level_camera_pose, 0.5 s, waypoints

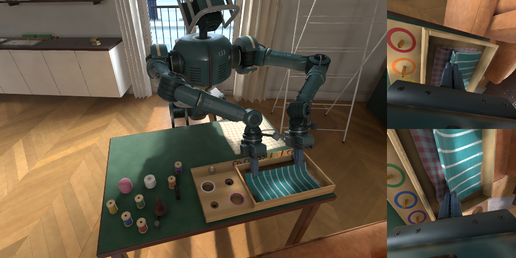R 212 623 542, 9 91 -41, 22 -42 -88, 2. L 390 621 582, 9 91 -41, 21 -42 -88, 2. Base. Camera 666, -2 61 80, 100 3 0
R553656386509591459522458412002 L597655396509591459521458412002 B500500500

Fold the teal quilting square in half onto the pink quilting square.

R552658388509591460522459411003 L597658398509591460521458412003
